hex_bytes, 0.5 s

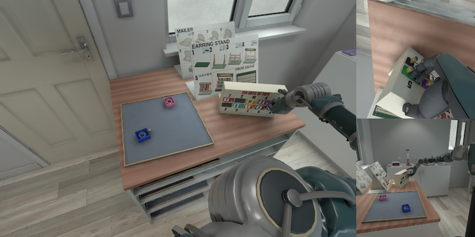R 454 469 552, 10 25 96, -2 97 -24, 49, tips 14 14 124, 24 79 126, 6 78 125, -10 40 66, -21 39 60. Base. Head -50 48. Camera 1422, 0 74 67, 100 0 0

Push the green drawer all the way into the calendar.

8017C17E97447F5812C1A8007E58108008008007FB81580B800800800800800800800800800800800
